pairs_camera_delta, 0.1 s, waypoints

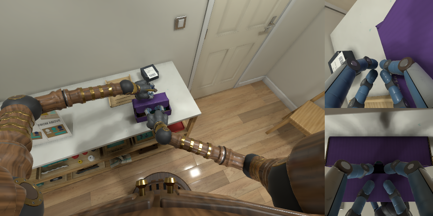R -56 30 936, -22 -37 90, -79 -48 -39, 37, tips 0 -29 179, 29 0 179, 0 28 179, -28 0 178. L -88 -117 1029, 38 -2 93, 60 76 -23, 13, tips 0 16 179, 17 0 179, 0 -17 179, -17 0 179. Base. Camera 920, 0 -52 -85

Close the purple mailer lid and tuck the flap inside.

R: position x=+0 y=+11 z=+8 rotation rx=-1.0 ry=+0.2 rz=-0.1 grip=+1 thumb thumb_x=+0 thumb_y=-1 thumb_z=+0 index index_x=+0 index_y=+0 index_z=+0 middle middle_x=-1 middle_y=+1 middle_z=+1 ring ring_x=-4 ring_y=+2 ring_z=+1 | L: position x=+3 y=+5 z=+0 rotation rx=+6.9 ry=-1.2 rz=+0.8 grip=+1 thumb thumb_x=+0 thumb_y=+1 thumb_z=+1 index index_x=+0 index_y=+0 index_z=+0 middle middle_x=+0 middle_y=+0 middle_z=+0 ring ring_x=-4 ring_y=+3 ring_z=+1 | base forward=+0 left=+0 turn_left=+0.0
